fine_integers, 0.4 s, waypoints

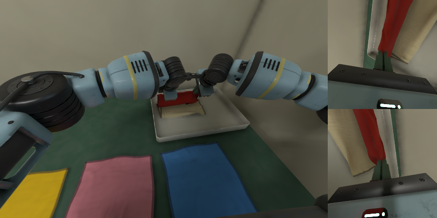R 671 -211 100, 55 5 -83, 83 6 55, 2. L 657 -57 98, 54 5 -84, -84 -8 -54, 2. Base. Head -5 45. Camera 218 -7 440, 70 -6 -71, -9 -100 0
67128,-21087,10005,18298,19718,6069,213,65678,-5707,9830,-19727,18021,-5302,210,0,0,0,-886,7854

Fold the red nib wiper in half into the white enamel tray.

68213,-21000,12778,18211,19716,6105,0,66792,-5537,12544,-19682,17964,-5359,0,-4,-2,-1,-884,7854
